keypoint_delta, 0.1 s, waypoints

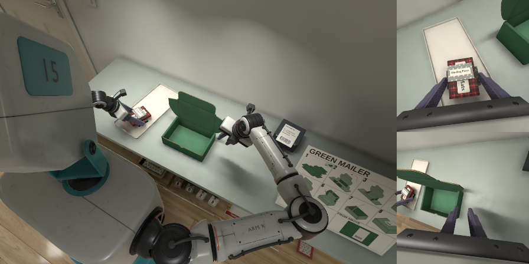R 122 812 516, -22 91 35, 84 36 -40, 30. L -308 948 736, 39 87 31, 63 0 -78, 98. Base. Camera 1776, 1 83 56, 100 -2 0

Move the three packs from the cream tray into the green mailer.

R515493518469487491455499478 L507468496495500508502500495 B500500500
